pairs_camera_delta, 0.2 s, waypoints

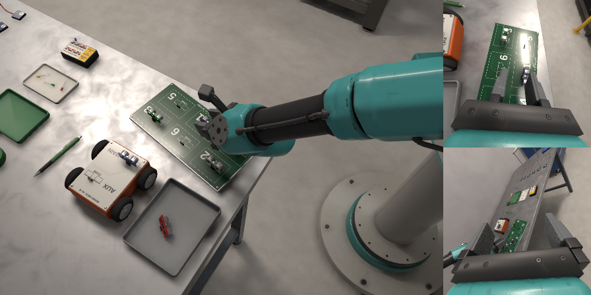R 109 -421 835, -97 21 12, 2 -43 90, 94. L -28 -54 837, -59 -16 79, 67 -64 38, 34. Camera 783, 0 -51 -86

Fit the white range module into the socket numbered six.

R: position x=+0 y=+0 z=+0 | L: position x=+6 y=+35 z=-21 rotation rx=+1.0 ry=-0.7 rz=+0.5
